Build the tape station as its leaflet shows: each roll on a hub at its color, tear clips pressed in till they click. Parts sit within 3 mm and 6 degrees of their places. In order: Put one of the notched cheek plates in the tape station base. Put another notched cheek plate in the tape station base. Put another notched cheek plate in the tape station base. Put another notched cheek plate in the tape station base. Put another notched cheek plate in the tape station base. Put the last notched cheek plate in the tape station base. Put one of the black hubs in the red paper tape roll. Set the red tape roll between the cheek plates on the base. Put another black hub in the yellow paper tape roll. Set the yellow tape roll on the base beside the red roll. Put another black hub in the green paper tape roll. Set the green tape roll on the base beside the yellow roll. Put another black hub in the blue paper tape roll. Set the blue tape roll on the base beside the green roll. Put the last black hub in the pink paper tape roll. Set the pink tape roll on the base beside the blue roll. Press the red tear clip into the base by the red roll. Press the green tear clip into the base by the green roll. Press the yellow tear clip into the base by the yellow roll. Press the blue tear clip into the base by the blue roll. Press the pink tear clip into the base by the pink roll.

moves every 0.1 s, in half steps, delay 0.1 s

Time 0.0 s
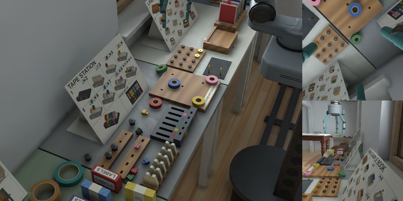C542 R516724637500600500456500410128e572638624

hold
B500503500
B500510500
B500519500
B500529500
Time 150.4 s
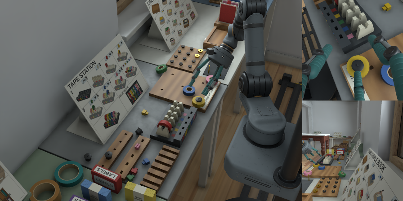C542 R548780584444565449417462541080e592683589

R498500501474522494500
R499498503473522492500
R501498502473524492500
R500498500473524492500
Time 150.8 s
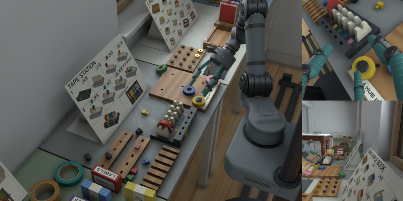C542 R547780584438557446426479564080e594687594

R500498500473524492500
R499500503474522491500
R500498500473520492500
R500498500471520493500
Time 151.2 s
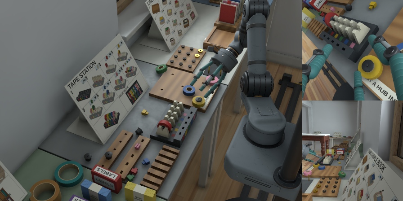C542 R547779585433551446436496577080e597691597

R501498502470518492500
R499498503470516492500
R498500501470518492500
R500500500468518493500
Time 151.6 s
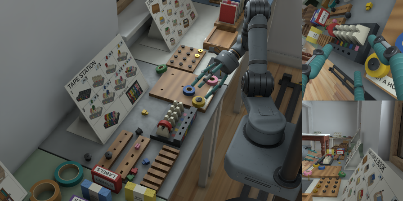C542 R547779585428542445448519583080e600695601

R501500502468516493500
R501508502470516492500
R498520501473516492500
R500536500482512495500
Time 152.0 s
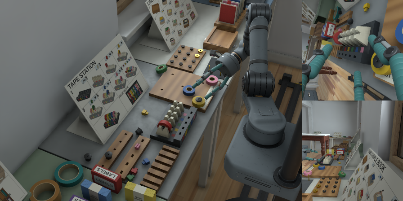C542 R547780585423533446460542582080e603702605

R500544500
R500528500499500498500
hold
hold
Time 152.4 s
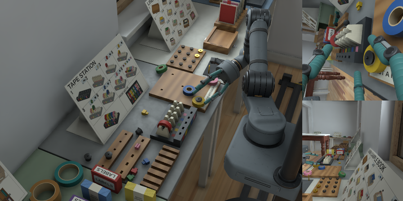C542 R547787585422531446464548580080e604708608

hold
R499506503501502502500
R498514504
R499518503501502502500
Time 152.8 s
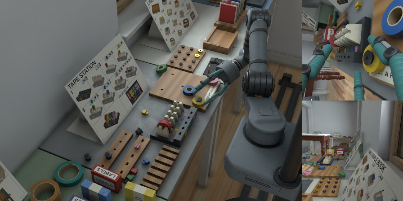C542 R547789585421531447464547581080e604709609

R500518500
R502518499
R501516502
hold
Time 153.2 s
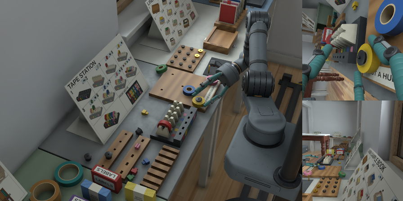C542 R547792586421531448464546581080e605713610

R500502500
R500500500500500500479
R500500500
hold
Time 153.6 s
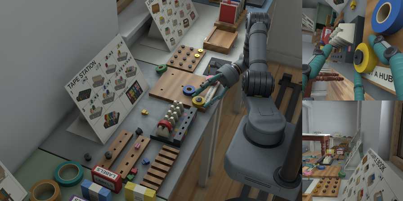C542 R547793586421531448464546581076e605713610

hold
hold
hold
hold
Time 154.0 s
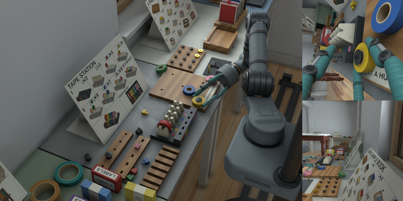C542 R547793586421531448464546581067e605713610

R500500500500500500490
hold
hold
hold
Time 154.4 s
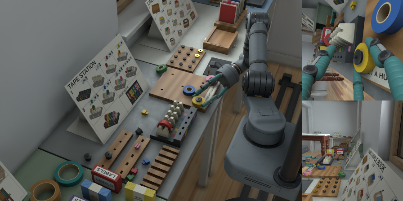C542 R547793586421531448464546581066e605713610

hold
R500476500
R500450500500498500500
R497442499505492504500
R493448500511484509500
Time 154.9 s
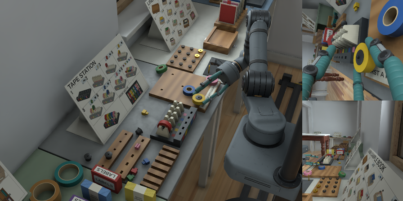C542 R547786586421531447464546581066e604705607

R489470505516478513500
R489490505519474516500
R489500505520472518500
R489502505520474515500
